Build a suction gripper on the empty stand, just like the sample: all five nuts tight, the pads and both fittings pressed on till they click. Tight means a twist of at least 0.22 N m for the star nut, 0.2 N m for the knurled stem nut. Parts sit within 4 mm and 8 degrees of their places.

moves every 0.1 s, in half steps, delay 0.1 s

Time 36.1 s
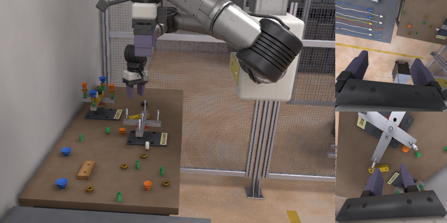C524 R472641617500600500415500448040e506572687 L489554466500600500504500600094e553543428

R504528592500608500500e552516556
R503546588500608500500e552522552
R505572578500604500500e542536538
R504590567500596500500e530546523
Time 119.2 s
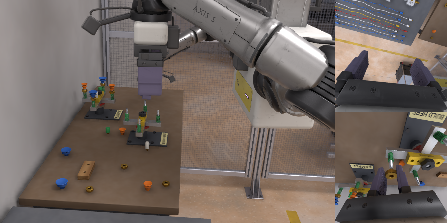C524 R481647623483598496526500403024e554576668 L494554405500600500497500600094e561543372

hold
R501510498
R501518498
R500526500
R502528501
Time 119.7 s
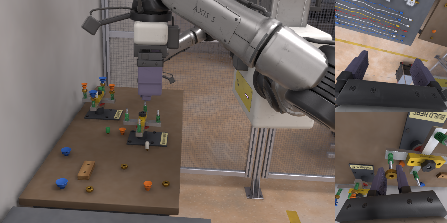C524 R481648623483598496526500403024e553576668 L494554405500600500497500600094e561543372

R501528498
R500520500500500500510
R500512500500500500507
hold
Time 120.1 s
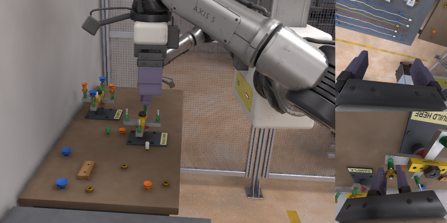C524 R481654623483598496526500403024e552577667 L494554405500600500497500600094e561543372

hold
R500500500501500498500e494494500
R500500500501500490500e482494496
R498498499504500482500
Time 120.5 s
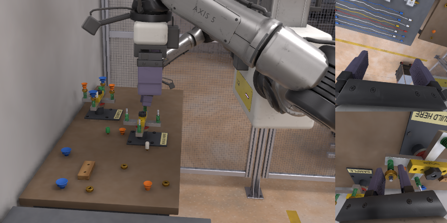C524 R481655623484599496526500403031e551577667 L495554405500600500497500600094e561543372

R498500499505500479500
R498500499505500479500
R500500500503500486500
hold
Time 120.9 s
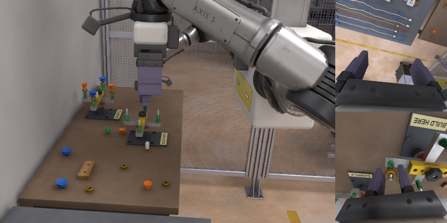C524 R481654623498600499526500403031e545577665 L494554405500600500497500600094e561543372

hold
R502500501502500501469
hold
hold
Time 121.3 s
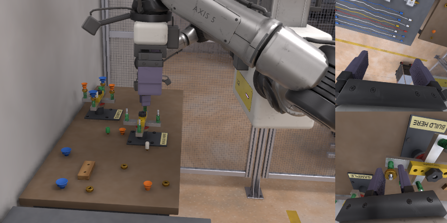C524 R481654623500600500526500403031e544577665 L494554405500600500497500600094e561543372

R500500500
hold
hold
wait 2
R500500500498548499500
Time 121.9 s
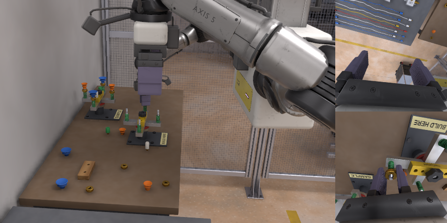C524 R481654623500600500526500403024e544577665 L494554405500600500497500600094e561543372

R500500500498596499500
R501500498500614500500
R501500498500616500500e496498499
R501500498498616499500
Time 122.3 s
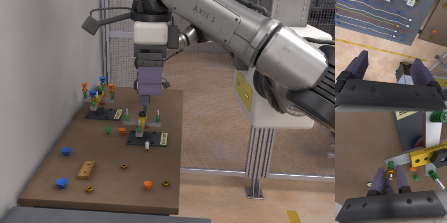C524 R481654623500600500470500404024e544577665 L494554405500600500497500600094e561543372

R501500498498614499500
R501500498500616500500
R501500498500616500500
R501500498500616500500e497494501
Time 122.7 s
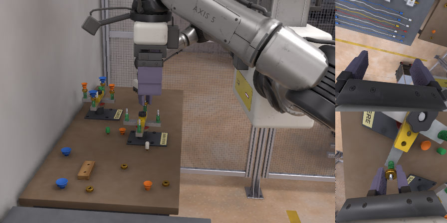C524 R481654623500600500408500460024e544577665 L494554405500600500497500600094e561542372

R499500497500616500500
R499500497500616500500
R499500497500616500500
R499500497500616500500
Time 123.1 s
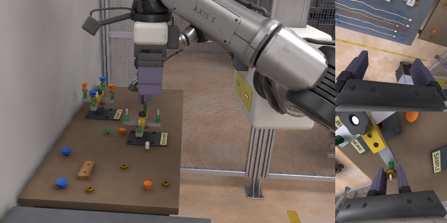C524 R481654623500600500410500543024e544577665 L495554405500600500497500600094e561543372

R499500497500616500500
R498500499500616500500
R498500499500616500500e500500500
R498500499500616500500
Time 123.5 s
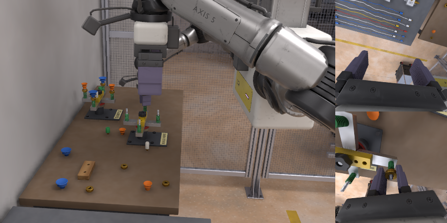C524 R481654623500600500474500597024e544578665 L495554405500600500497500600094e561543372

R498500499500616500500
R498500499500616500500
R498500499500616500500e496498499
R498500499500616500500
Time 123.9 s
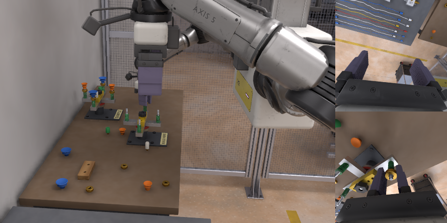C524 R481655623500600500557500582024e545579665 L495554405500600500497500600094e561543372

R498500499500616500500
R498500499500616500500
R500500500500616500500
R500500500500616500500e496498499
